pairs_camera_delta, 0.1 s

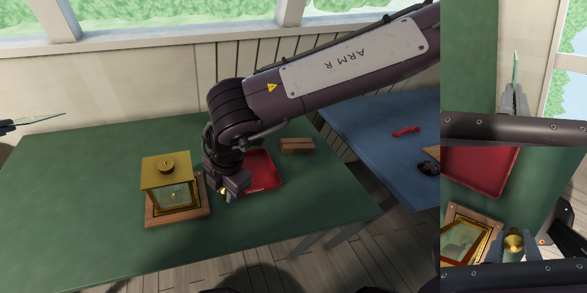R 13 119 497, 0 67 74, 67 55 -49, 28. L -451 -43 404, -19 -32 93, -10 -94 -34, 2. Base. Head -8 48. Camera 602, 0 -67 -74

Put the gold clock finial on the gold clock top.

R: position x=-21 y=-36 z=-27 rotation rx=+0.0 ry=-5.3 rz=-6.0 grip=-28 | L: position x=+1 y=+0 z=+0 rotation rx=+0.1 ry=+0.0 rz=+0.1 grip=+1 | base forward=+0 left=+0 turn_left=+0.0 | head pan=+0.1 tilt=+0.0
